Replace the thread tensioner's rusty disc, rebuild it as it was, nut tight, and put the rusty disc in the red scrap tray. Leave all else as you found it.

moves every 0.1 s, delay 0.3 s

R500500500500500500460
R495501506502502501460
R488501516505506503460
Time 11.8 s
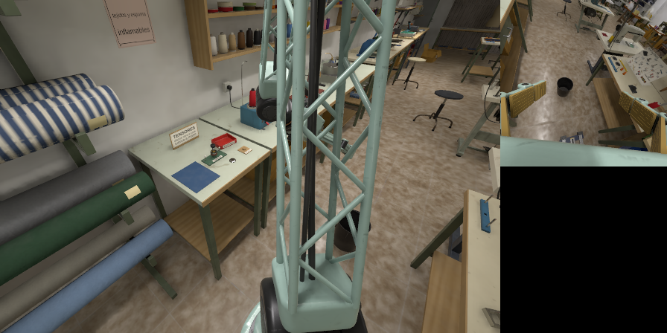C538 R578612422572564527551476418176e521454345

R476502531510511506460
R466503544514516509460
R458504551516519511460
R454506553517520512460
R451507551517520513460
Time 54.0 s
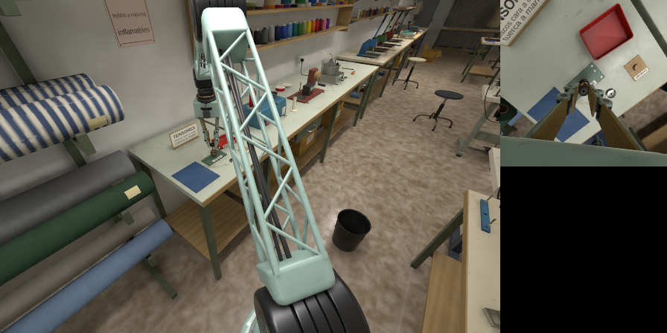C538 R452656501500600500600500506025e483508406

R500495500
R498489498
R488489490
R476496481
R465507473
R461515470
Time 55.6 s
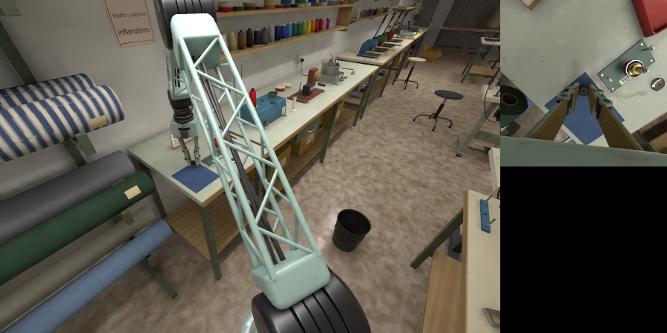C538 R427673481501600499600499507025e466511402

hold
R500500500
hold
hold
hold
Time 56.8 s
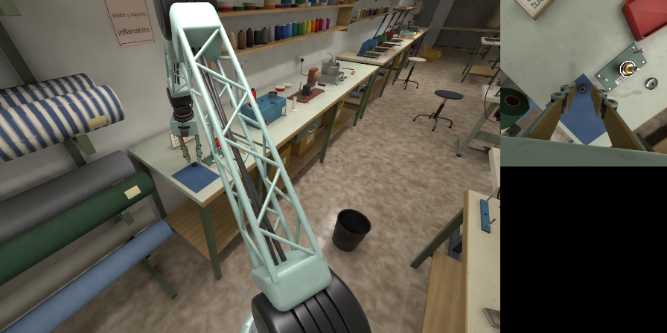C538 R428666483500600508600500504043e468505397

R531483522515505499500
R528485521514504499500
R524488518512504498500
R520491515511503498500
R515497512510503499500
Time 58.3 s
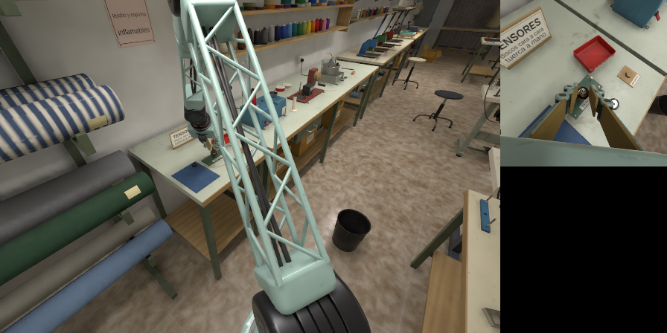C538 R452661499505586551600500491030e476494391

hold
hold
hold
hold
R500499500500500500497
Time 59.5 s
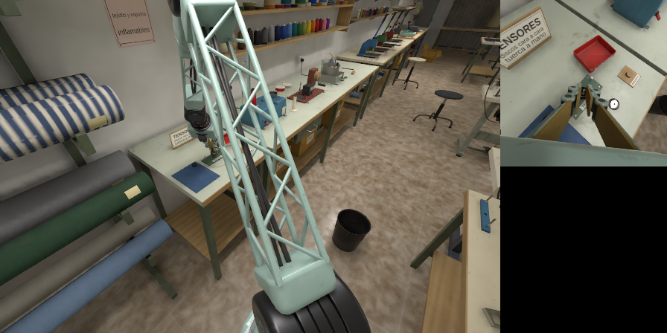C538 R452661499505586551600500491012e476494391

R474486476
R463504468
R460511463
R459516462
R460516463
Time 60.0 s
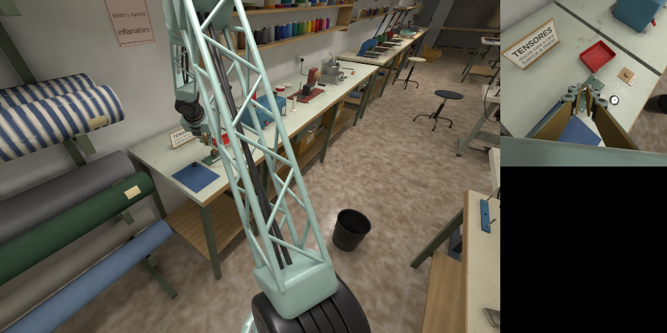C538 R445651493504586551600501491011e476487384

R461516463
R462520465
R471525472
R481530482
R492533492
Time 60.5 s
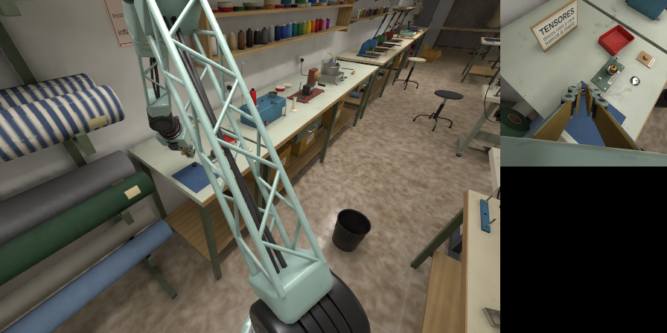C538 R424658475505585552600500490011e460488376

R497532497
R500521499
R500509500500499501518
hold
R501500500500500500500
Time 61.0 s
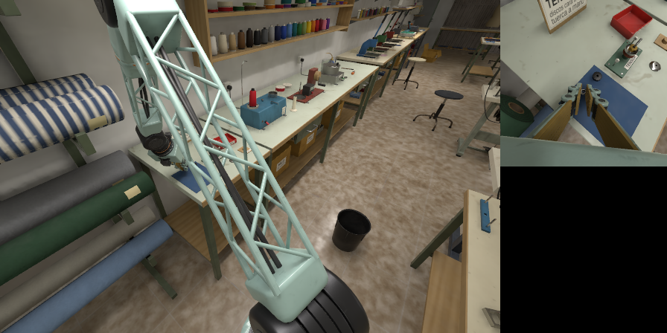C538 R417673468505586551600500490011e449497378

hold
R500500500
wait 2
R500488500
R501475501
R508463507
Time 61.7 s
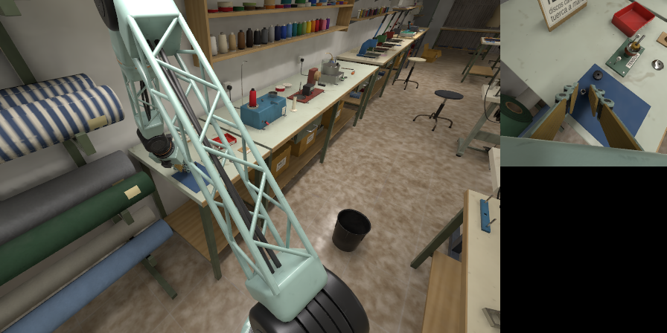C538 R417674468505586552600500490030e448498379

R517462516499500500509
R528470527
R536480533
R539487537
R540487538
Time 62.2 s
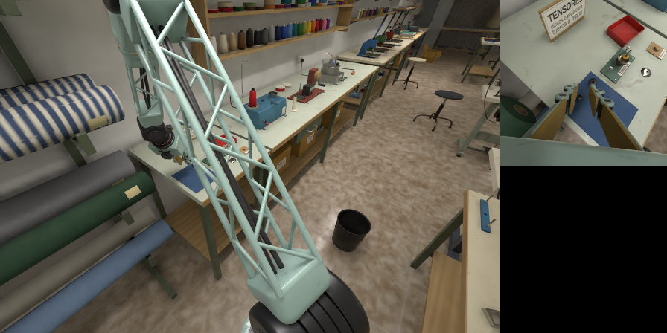C538 R420662471505585552600500491030e455491375

R540486537
R539488537
R536494534
R530502529
R517514518
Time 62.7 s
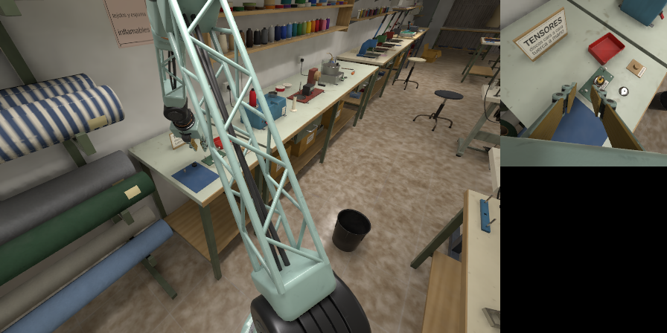C538 R439653489504586550600500491039e471487382

R506522507
R500525500
R499524500
R499515500
R499507500500500500500
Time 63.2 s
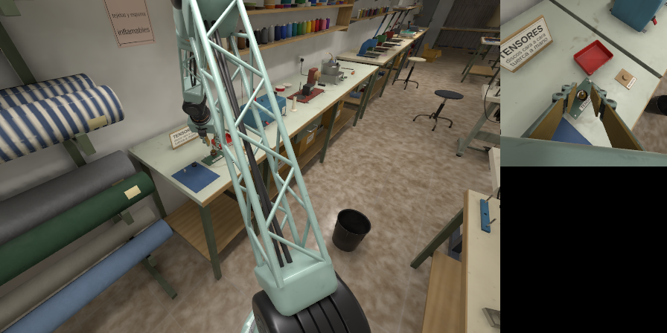C538 R452657500504586550600501491039e478492390

hold
hold
hold
R500500499500500500479
hold
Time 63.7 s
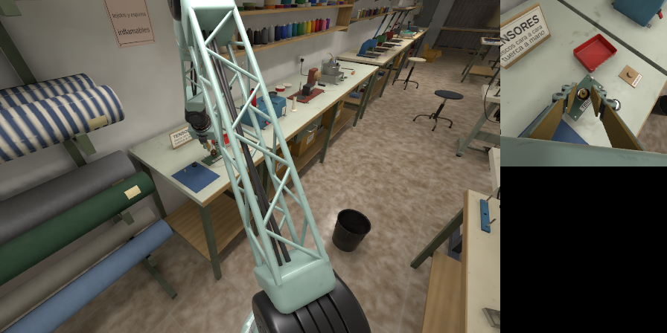C538 R452664500505586551600500491039e476496393

R500500500
hold
hold
hold
R500500500500500500495
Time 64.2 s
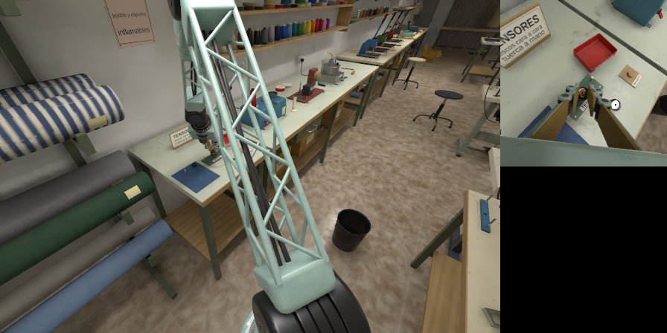C538 R452664500505586551600500491021e476496393

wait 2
R500492500
R500482500
R500470500
R499468497
R494477484
R487492469
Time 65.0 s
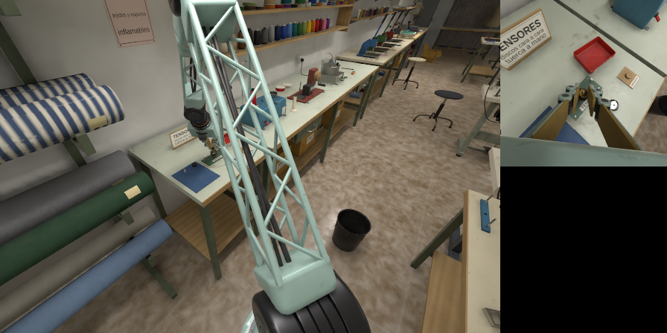C538 R452659500505586551600500491021e477494392

R482507459
R480517455
R480523455
R482527457
R487530467
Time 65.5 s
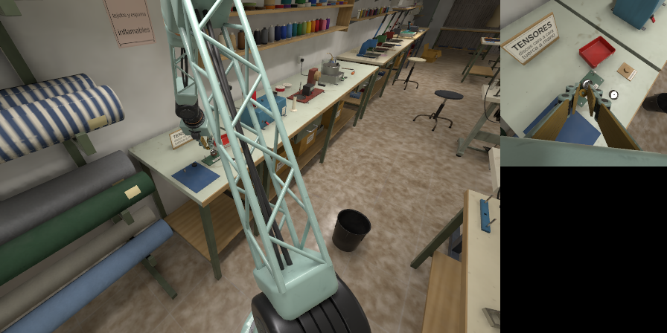C538 R446653488504586552600500491021e475486382

R493533480
R498534491
R499531496
R499520499
R500509500500500500517
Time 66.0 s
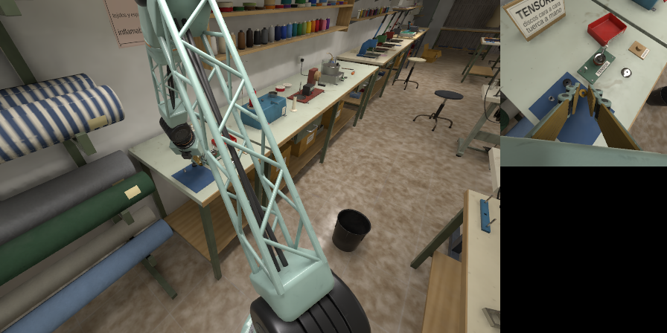C538 R439667471505586551600500490021e464489380

hold
hold
hold
hold
hold
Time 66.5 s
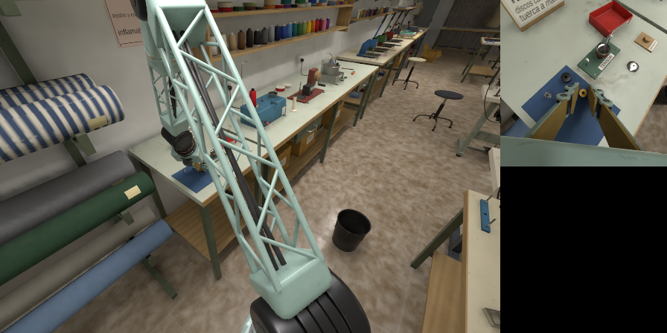C538 R439674471505586551600500490032e461495385

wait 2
R500490501
R500478502
R503464507
R507460515499500500515
R513466528
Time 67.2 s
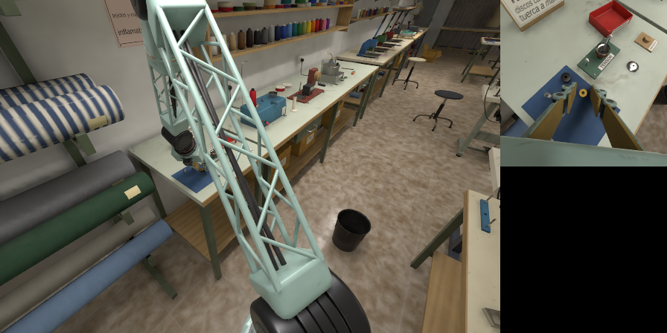C538 R439673471505586551600500490038e462494384

R517474540
R519482546
R519483546
R518489542
R515499536
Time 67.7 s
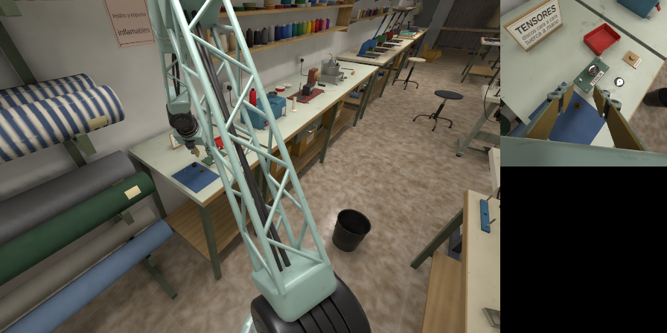C538 R443657481505587550600500491053e471486380

R510514522
R503524509
R500529501
R500528500
R500518500
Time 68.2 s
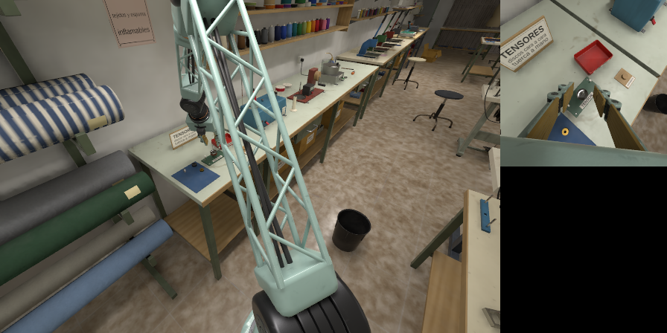C538 R452654500505587549600500490053e478490389

R499509500
hold
hold
hold
R500500500500500501480
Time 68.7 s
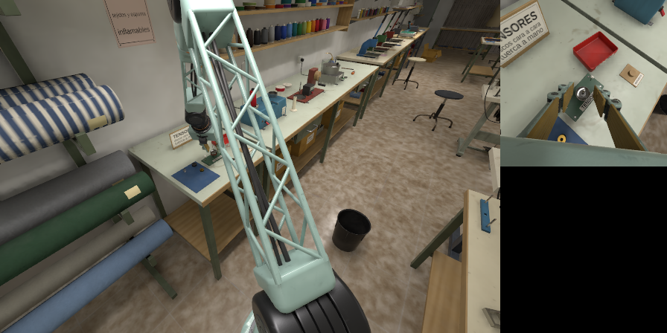C538 R452665500505586550600500490053e475497394

R500500500
R501500500500500500500
hold
hold
hold
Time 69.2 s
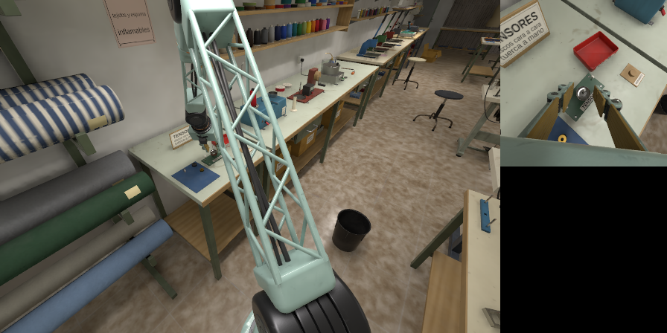C538 R451666500504586550600501490051e476497394

hold
R500500500500500500495
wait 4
R500489500
R500478500
R500466499
R498464497
R491473484
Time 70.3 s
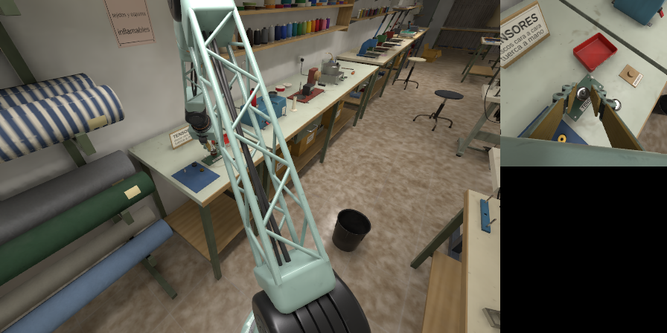C538 R452663500505586551600500490037e476496393

R483487468
R476503458
R474511453
R473516451
R474517450
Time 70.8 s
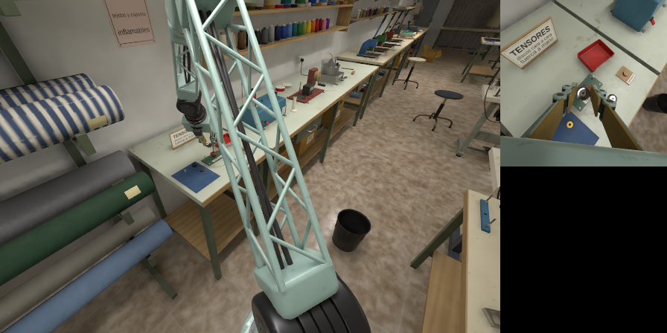C538 R447650492504586551600501491037e477486383

R475518451
R477521454
R482527465
R488532477
R495535489
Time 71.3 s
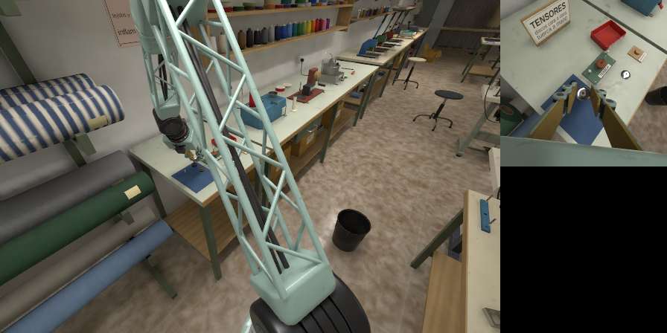C538 R434658468505585552600500490037e465484374

R498532495
R499521499
R500509500499500501516
hold
hold
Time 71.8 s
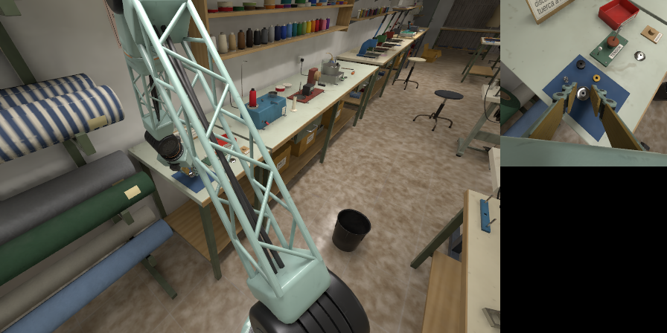C538 R429673459505586550600500490037e454492376

hold
hold
hold
hold
hold
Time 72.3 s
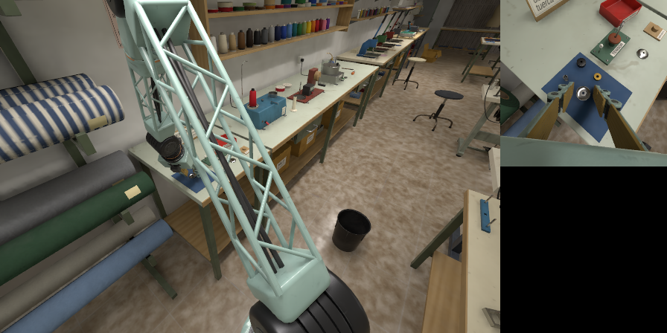C538 R429674459505587550600500490053e454493378

R500489500
R501476502501500500500
R505463509
R511462520501500499500
R518470534
R523479542501500500500
R525487548502500500500
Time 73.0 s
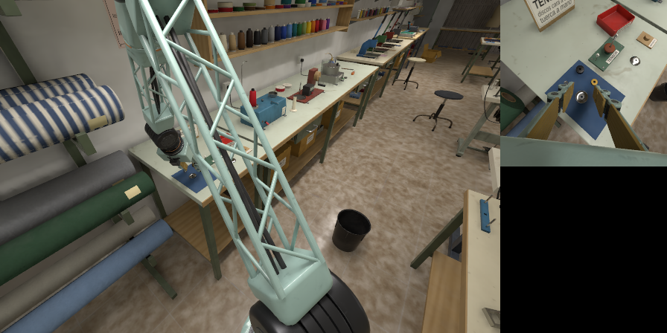C538 R430664461504586551600501490053e458488374

R526487548
R525486548
R525487548503500500500
R523493544
R520503537
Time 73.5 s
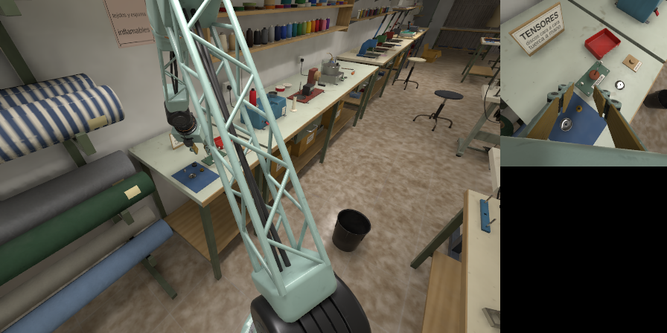C538 R442654483505586552600500490053e470485379

R511518523
R504530509502500499500
R499535502
R499534500
R499522500
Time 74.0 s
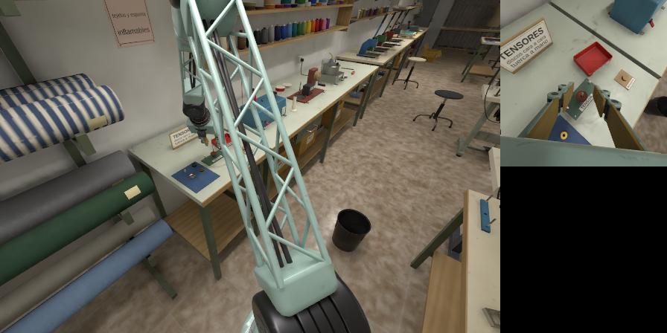C538 R452657500505585553600501490053e477490388

R499510499
hold
hold
hold
R500500500500500500480
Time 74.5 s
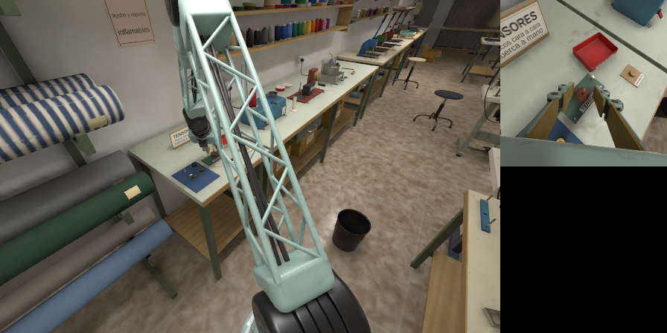C538 R452668501505584554600500490053e474499395

hold
hold
hold
hold
hold
